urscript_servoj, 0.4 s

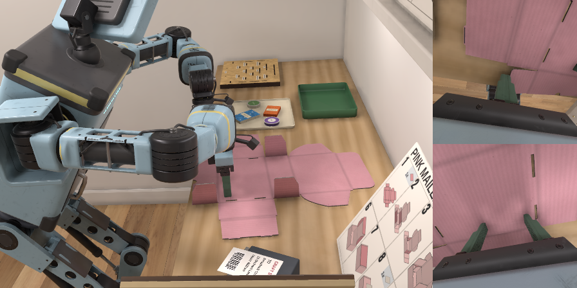R joints 122 20 -102 102 -92 78 -103, 468 -41 15, 1 0 -100, 9 -100 0, 79. L joints 118 56 -99 130 84 -71 80, 394 184 22, 2 -21 -98, 9 -97 21, 0. Torso joints 352. Base. Camera 576 -1161 764, -10 87 -48, 99 7 -8
servoj([2.1373, 0.3406, -1.7856, 1.7774, -1.5992, 1.3619, -1.7935]) # right
rq_move(72) # right
servoj([2.0616, 0.9801, -1.7217, 2.2740, 1.4619, -1.2379, 1.3919]) # left
rq_move(255) # left
set_torso([0.352])
set_base([0.000, 0.000, 0.0000])

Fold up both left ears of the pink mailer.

servoj([2.1142, 0.3350, -1.8040, 1.7634, -1.6194, 1.3419, -1.7974]) # right
rq_move(70) # right
servoj([2.0727, 0.9682, -1.6845, 2.2748, 1.5035, -1.2156, 1.3957]) # left
set_base([0.000, 0.000, -0.0003])
